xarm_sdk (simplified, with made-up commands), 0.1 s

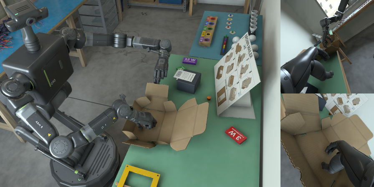R 555 -6 817, 1 1 -100, 85 53 1, 37, tips 17 24 123, 24 77 125, 6 75 125, -10 40 66, -21 39 60. L 532 292 869, 4 -43 -90, -8 90 -43, 45, tips 14 -17 124, 24 -77 126, 6 -77 125, -10 -40 66, -22 -39 59. Base. Camera 873 -703 1825, -30 64 -70, 94 34 -9
right.set_servo_cartesian([554.5, -6.3, 816.9, 179.2, 0.1, 121.7])
right.set_gripper_position(331)
right.move_thumb(16.9, 23.9, 123.2)
right.move_index(24.1, 77.2, 124.7)
right.move_middle(6.3, 75.4, 125.1)
right.move_ring(-9.7, 39.9, 66.0)
right.move_little(-21.1, 38.9, 59.6)
left.set_servo_cartesian([531.5, 291.6, 868.8, -154.5, 0.2, -174.8])
left.set_gripper_position(397)
left.move_thumb(14.5, -16.7, 124.0)
left.move_index(23.9, -76.6, 125.6)
left.move_middle(6.3, -76.6, 125.1)
left.move_ring(-9.8, -39.9, 66.2)
left.move_little(-21.6, -39.4, 59.4)
base.move(0.0, 0.0, 0.0)

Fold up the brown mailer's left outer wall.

right.set_servo_cartesian([551.2, -9.3, 803.3, 180.2, 0.1, 121.7])
right.set_gripper_position(392)
right.move_thumb(14.9, 15.9, 124.7)
right.move_index(24.2, 77.1, 125.2)
right.move_middle(6.6, 73.7, 125.6)
right.move_ring(-9.7, 39.9, 66.2)
right.move_little(-20.8, 38.9, 59.7)
left.set_servo_cartesian([534.2, 252.4, 858.3, -154.7, 0.2, -174.8])
left.move_thumb(14.7, -16.7, 124.1)
left.move_ring(-9.9, -40.1, 66.2)
left.move_little(-21.3, -39.5, 60.0)
base.move(-0.1, 0.0, 0.0)
